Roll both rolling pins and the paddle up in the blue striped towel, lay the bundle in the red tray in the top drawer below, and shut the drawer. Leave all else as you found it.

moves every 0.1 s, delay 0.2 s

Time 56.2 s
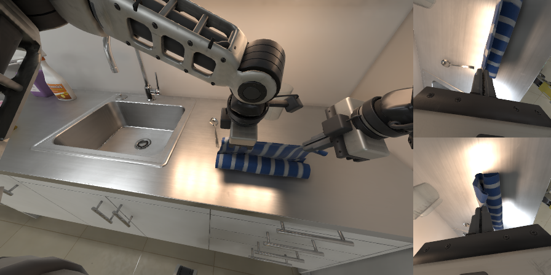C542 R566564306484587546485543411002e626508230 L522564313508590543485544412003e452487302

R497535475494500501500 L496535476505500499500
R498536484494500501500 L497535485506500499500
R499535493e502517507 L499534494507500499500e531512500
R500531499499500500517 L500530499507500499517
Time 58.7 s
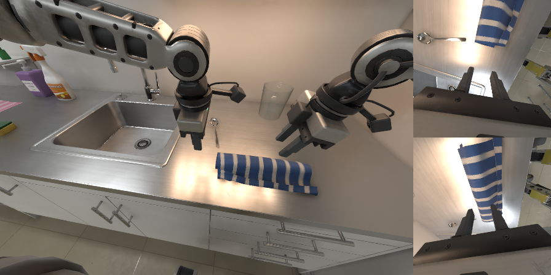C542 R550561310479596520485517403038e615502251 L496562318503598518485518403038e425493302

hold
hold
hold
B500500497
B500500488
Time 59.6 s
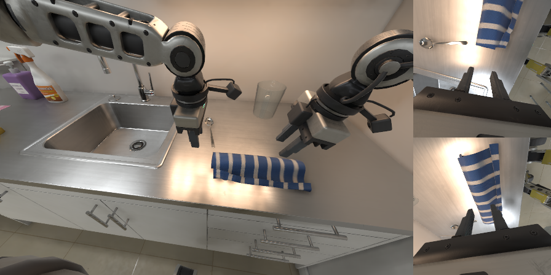C542 R550561310479596521485518403038e615502252 L495562319503598518484518403038e422493300

R501500499 B500500434
B500500429
B500500425
L501500500 B500500423
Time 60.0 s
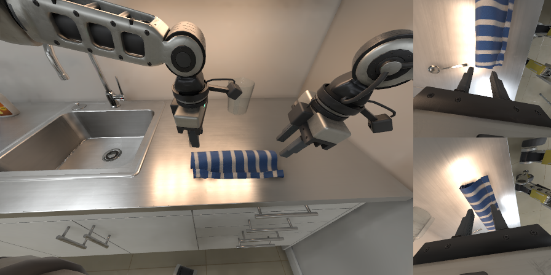C542 R550561310479596521485518403038e615502251 L496562319503598518484518403038e423493302

B500500423
B500500426
R500500500 B500500432
B500500439
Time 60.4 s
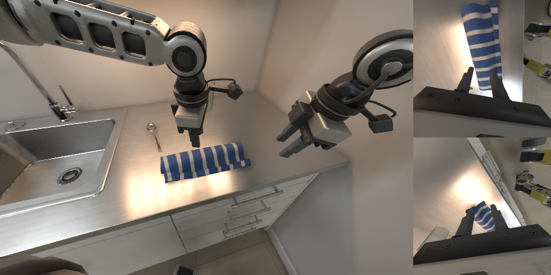C542 R550561310479596521485518403038e615502251 L496562319503598518484518403038e424493302

L499500500 B500500447
B500500457
L499500500 B500500469
R499500501 L499500500 B500500482
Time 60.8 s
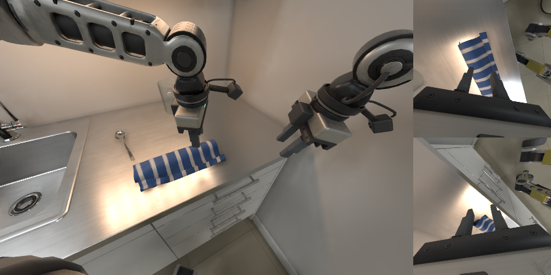C542 R550561310479596521485518403038e615502251 L496562319503598518484518403038e423493302

L499500500 B498500492
L499500500 B491500491
B478500481
B463501469
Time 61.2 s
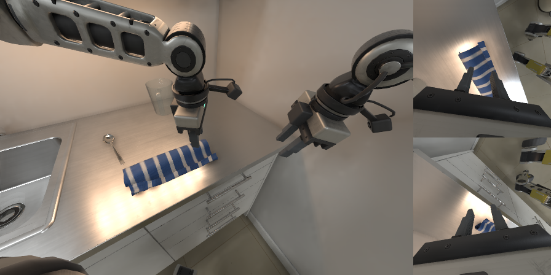C542 R550561310479596520485517403038e615502250 L495562319503598517484518403038e423493301

B451502459
L500499498 B443503451
B439503447
R500500499 B439503446
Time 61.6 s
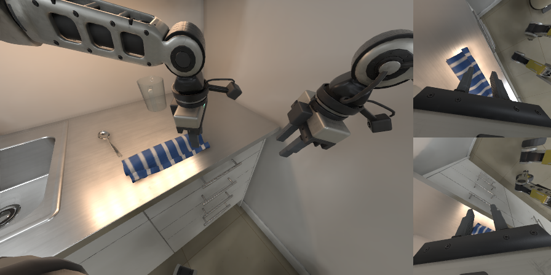C542 R550561310479596521485518403038e615502251 L495562319503598518484518403038e423493301

B443503449
B449502455
B459501464
B471501474
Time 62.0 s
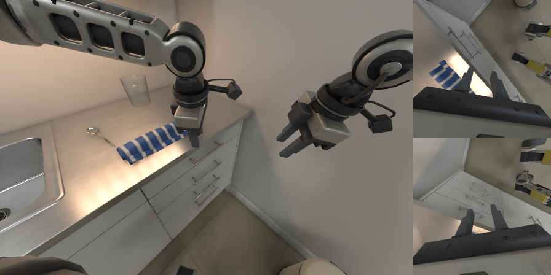C542 R550561310479596521485518403038e615502251 L496562319503598518484518403038e423493302

B485501487
R499501503 L499501502
hold
hold
